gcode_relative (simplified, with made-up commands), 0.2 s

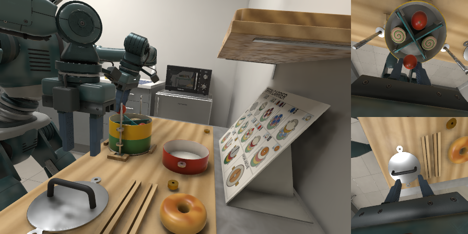R 434 -298 962, 0 1 -100, 100 1 0, 44. L 363 3 970, -24 -1 -97, 0 -100 1, 33. Base. Camera 650 -600 1127, -14 96 -26, 98 18 11

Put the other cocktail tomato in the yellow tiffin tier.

T2 G91 G1 X0.1 Y0.3 Z-0.7 A0.0 B0.0 C0.0 S29.4
